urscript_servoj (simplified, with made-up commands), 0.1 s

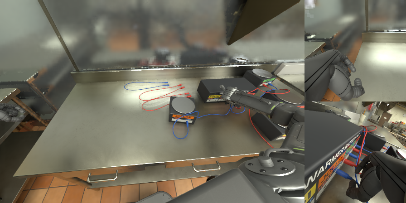R joints 32 80 -53 78 33 -68 128, 429 -692 34, 29 -22 -93, -26 -95 14, 8, tips 15 25 91, 15 55 91, 5 36 62, -8 33 56, -18 32 50. L joints 117 79 -121 103 86 -37 57, 562 360 209, 20 -50 -84, -94 -34 -2, 8, tips 15 -25 90, 15 -54 91, 5 -36 62, -8 -34 55, -18 -33 50. Torso joints 788. Base. Head -20 45. Camera 130 -28 561, 66 -24 -71, -34 -94 0
right: servoj([0.5508, 1.4044, -0.9267, 1.3687, 0.5740, -1.1929, 2.2312])
right: rq_move(228)
right: set_thumb([0.015, 0.025, 0.091])
right: set_index([0.015, 0.055, 0.091])
right: set_middle([0.005, 0.036, 0.062])
right: set_ring([-0.008, 0.033, 0.056])
right: set_little([-0.018, 0.032, 0.050])
left: servoj([2.0457, 1.3857, -2.1058, 1.7913, 1.4970, -0.6419, 0.9910])
left: rq_move(229)
left: set_thumb([0.015, -0.025, 0.090])
left: set_index([0.015, -0.054, 0.091])
left: set_middle([0.005, -0.036, 0.062])
left: set_ring([-0.008, -0.034, 0.055])
left: set_little([-0.018, -0.033, 0.050])
set_torso([0.788])
set_base([0.000, 0.000, 0.0000])
set_head([-0.3484, 0.7844])

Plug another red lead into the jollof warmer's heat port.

right: servoj([0.5343, 1.4970, -0.9210, 1.4754, 0.6231, -1.2176, 2.2507])
right: rq_move(229)
right: set_index([0.014, 0.055, 0.091])
right: set_middle([0.005, 0.037, 0.062])
right: set_ring([-0.008, 0.034, 0.055])
right: set_little([-0.017, 0.032, 0.050])
left: set_thumb([0.015, -0.024, 0.091])
left: set_index([0.015, -0.055, 0.091])
left: set_middle([0.005, -0.037, 0.063])
left: set_little([-0.017, -0.033, 0.050])
set_base([0.000, 0.000, 0.0001])
set_head([-0.3457, 0.7845])
